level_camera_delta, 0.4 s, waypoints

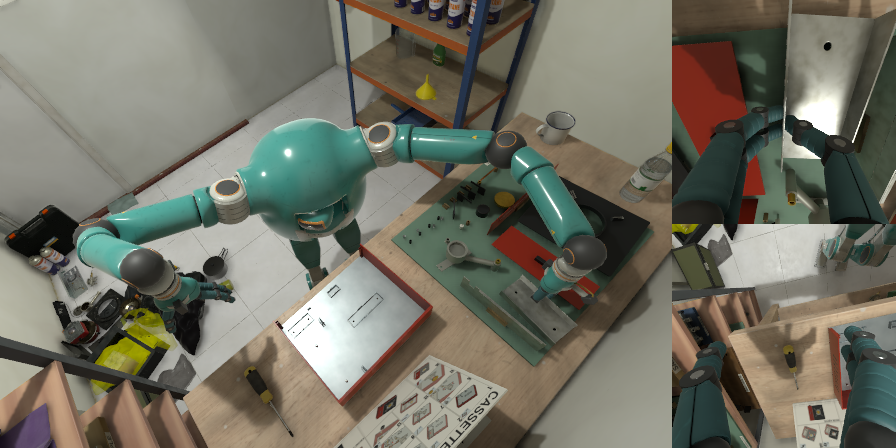R -425 755 275, -1 100 0, 86 1 51, 126, tips 0 -75 146, 12 74 147, -12 74 147. L 419 919 337, 0 100 1, -84 1 -54, 0, tips 0 6 144, 12 -6 146, -12 -6 146. Base. Camera 972, -11 83 54, 99 13 0

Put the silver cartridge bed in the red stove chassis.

R500500500500501499500 L495441500500502500501t500466474i500529482m500529482 B500501500
